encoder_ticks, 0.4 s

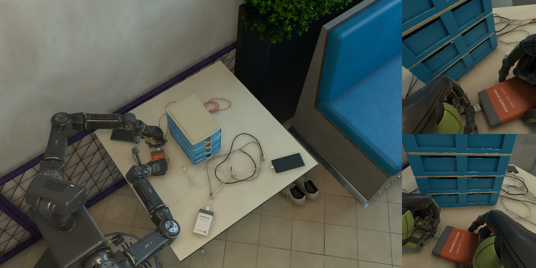R joints 61 -5 -86 85 12 -83 127, 491 188 19, 25 50 -83, 90 -43 1, 40, tips 14 10 124, 16 84 125, 6 45 63, -10 43 56, -22 42 51. L joints 68 61 -83 90 90 -40 8, 535 266 5, -10 -24 -97, -93 36 0, 3, tips 18 -33 106, 18 -59 109, 7 -43 67, -10 -40 60, -21 -39 54. Torso joints 309. Base. Camera 157 -679 1812, 28 42 -86, 81 -59 -2
2736,1987,1072,3010,2186,1109,3488,40,14,10,124,16,84,125,6,45,63,-10,43,56,-22,42,51,2827,2736,1101,3067,3067,1598,2140,3,18,-33,106,18,-59,109,7,-43,67,-10,-40,60,-21,-39,54,309,0,0,2048

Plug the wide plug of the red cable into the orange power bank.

2734,1985,1067,3004,2184,1113,3487,25,13,47,116,19,47,117,6,45,64,-10,43,56,-22,42,51,2780,2701,1173,2935,3318,1506,1872,0,18,-39,103,20,-51,104,7,-43,65,-10,-41,57,-21,-39,53,309,0,0,2048
